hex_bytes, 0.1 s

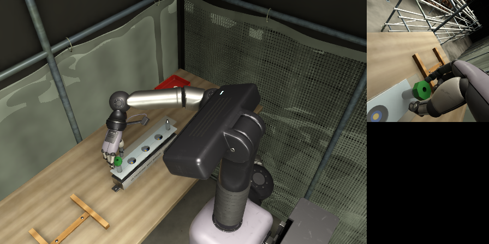R -227 848 670, 0 100 0, -36 0 -93, 27, tips 12 12 105, 12 66 105, 5 36 62, -8 34 55. Base. Camera 977, -1 71 71, 100 1 0

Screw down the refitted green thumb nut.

8048017FE800800800AAA800800800800800800800800800800800800800800800
